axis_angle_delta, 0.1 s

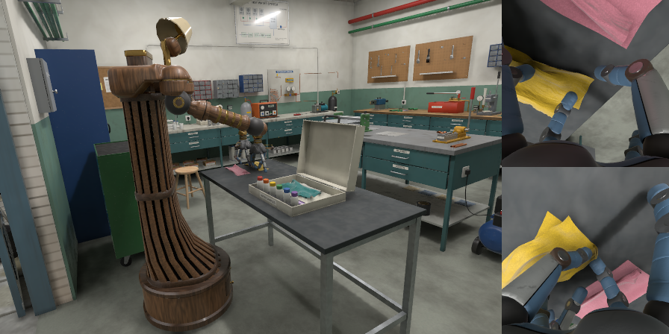R 575 270 29, 0 0 -100, -98 -21 0, 0, tips 0 1 176, 116 0 177, 0 21 175, -116 0 177. L 496 456 31, 0 0 -100, -99 -15 0, 46, tips 0 33 179, 141 0 162, 0 -33 179, -146 0 157. Base. Camera 203 -1811 590, 14 96 -26, 99 -16 -5

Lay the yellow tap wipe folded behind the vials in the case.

right position: 0.0 0.0 0.0; rotation: 1.00 -0.02 -0.04 0.1; gripper: 0.0; thumb: 0.0 1.5 -1.1; index: 0.0 0.0 0.0; middle: 0.0 -2.1 -1.2; ring: 0.0 0.0 0.0
left position: 0.0 0.0 0.8; gripper: 4.6; thumb: 0.0 0.0 0.0; index: 0.3 0.0 -0.3; middle: 0.0 0.0 0.0; ring: 0.1 0.0 0.0
base: 0.0 0.0 0.0
